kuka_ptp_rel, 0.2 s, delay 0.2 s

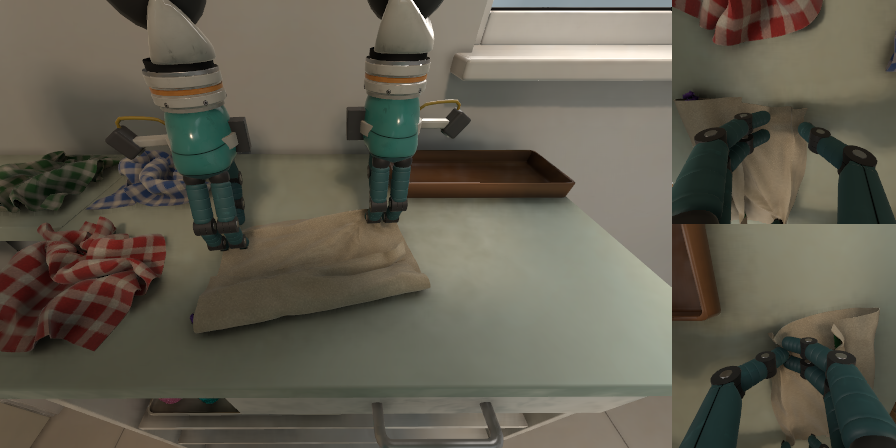R joints 81 34 -81 85 84 -79 -116, 460 -58 832, -4 0 -100, -100 -6 4, 0, tips 0 -4 141, 12 6 144, -12 6 144. L joints 100 45 -112 98 -81 55 75, 431 130 829, -5 0 -100, 99 14 -5, 30, tips 0 24 145, 12 -23 147, -12 -23 147. Torso joints 486. Base. Head 0 42. Camera 192 0 1049, 74 0 -67, 0 -100 0

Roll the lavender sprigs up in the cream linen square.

L: PTP_REL {A1 -0.63, A2 -0.47, A3 -0.17, A4 -0.52, A5 -0.45, A6 -0.43, A7 0.08}
L: GRIP(32.5)
